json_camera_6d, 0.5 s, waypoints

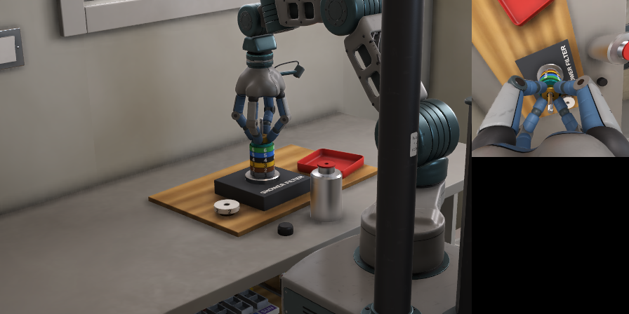R 58 -52 1780, 3 94 33, -37 32 -87, 24, tips 0 -21 155, 21 0 156, 0 21 156, -21 0 156. Base. Camera 702, -3 -94 -33
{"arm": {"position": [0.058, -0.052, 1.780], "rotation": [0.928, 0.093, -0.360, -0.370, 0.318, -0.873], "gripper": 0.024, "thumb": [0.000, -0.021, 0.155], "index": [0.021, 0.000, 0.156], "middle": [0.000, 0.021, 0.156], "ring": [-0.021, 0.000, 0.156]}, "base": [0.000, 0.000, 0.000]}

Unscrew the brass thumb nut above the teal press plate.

{"arm": {"position": [0.058, -0.053, 1.780], "rotation": [0.460, 0.282, -0.842, -0.887, 0.182, -0.424], "gripper": 0.046, "thumb": [0.000, -0.032, 0.158], "index": [0.033, 0.000, 0.157], "middle": [0.000, 0.034, 0.157], "ring": [-0.031, 0.000, 0.156]}, "base": [0.000, 0.000, 0.000]}
